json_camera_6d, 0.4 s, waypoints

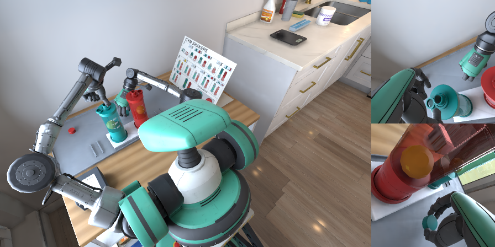R -329 -63 1048, -20 57 79, -38 70 -60, 25, tips 15 27 124, 23 66 125, 6 67 125, -9 40 59, -21 40 53. L -348 -87 795, 10 69 72, 79 38 -48, 29, tips 16 -16 107, 16 -77 107, 6 -43 74, -10 -39 65, -22 -40 59. Base. Camera 786, -2 -66 -75
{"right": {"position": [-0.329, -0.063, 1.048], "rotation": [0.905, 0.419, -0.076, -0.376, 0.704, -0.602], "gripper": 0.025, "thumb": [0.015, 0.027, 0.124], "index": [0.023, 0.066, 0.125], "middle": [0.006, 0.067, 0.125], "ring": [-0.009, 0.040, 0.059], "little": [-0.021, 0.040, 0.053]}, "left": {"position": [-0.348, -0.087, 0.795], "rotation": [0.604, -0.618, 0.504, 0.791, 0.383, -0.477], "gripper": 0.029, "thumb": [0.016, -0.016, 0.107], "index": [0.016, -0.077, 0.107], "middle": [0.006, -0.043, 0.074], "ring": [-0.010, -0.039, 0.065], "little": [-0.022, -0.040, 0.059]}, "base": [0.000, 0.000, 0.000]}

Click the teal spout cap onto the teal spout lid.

{"right": {"position": [-0.330, -0.073, 1.037], "rotation": [0.905, 0.418, -0.076, -0.376, 0.704, -0.602], "gripper": 0.010, "thumb": [0.017, 0.047, 0.118], "index": [0.022, 0.056, 0.122], "middle": [0.006, 0.057, 0.121], "ring": [-0.010, 0.042, 0.056], "little": [-0.021, 0.040, 0.052]}, "left": {"position": [-0.349, -0.101, 0.779], "rotation": [0.604, -0.617, 0.505, 0.791, 0.384, -0.477], "gripper": 0.029, "thumb": [0.016, -0.016, 0.107], "index": [0.016, -0.077, 0.107], "middle": [0.006, -0.044, 0.073], "ring": [-0.010, -0.040, 0.066], "little": [-0.021, -0.039, 0.060]}, "base": [0.000, 0.000, 0.000]}
